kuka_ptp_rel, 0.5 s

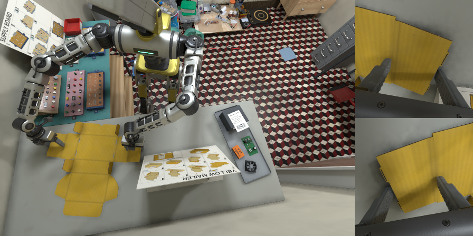R joints 87 52 -108 47 112 -59 -15, 576 -473 21, 26 10 -96, -10 99 8, 76. L joints 92 5 -113 74 81 -60 79, 537 -22 21, 31 -5 -95, -6 100 -8, 76. Torso joints 404. Base. Camera 626 207 935, -32 -2 -95, -14 99 3

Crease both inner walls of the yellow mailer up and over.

R: PTP_REL {A1 -0.58, A2 -7.09, A3 -0.12, A4 -10.45, A5 0.84, A6 -9.30, A7 -2.19}
L: PTP_REL {A1 -2.42, A2 -2.87, A3 4.15, A4 -9.80, A5 9.09, A6 -5.13, A7 -10.57}
